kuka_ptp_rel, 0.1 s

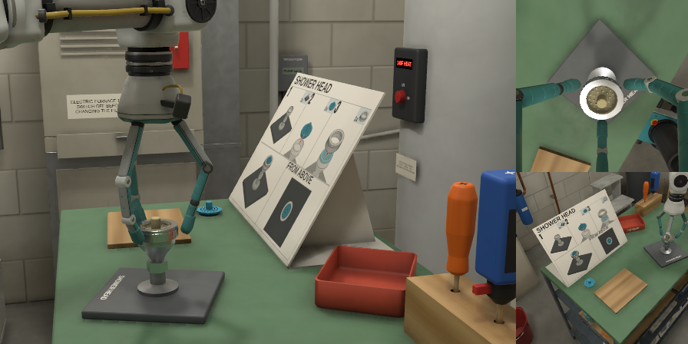R joints 133 63 -117 96 -75 92 41, 535 -330 942, 0 0 -100, -98 19 0, 66, tips 0 -39 200, 34 20 200, -34 20 199. Torso joints 229. Camera 403 -1213 1212, 29 93 -22, 95 -30 0

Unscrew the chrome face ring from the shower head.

PTP_REL {A1 0.32, A2 -0.17, A3 -0.44, A4 -0.08, A5 0.10, A6 -0.10, A7 12.13}
GRIP(66.2)
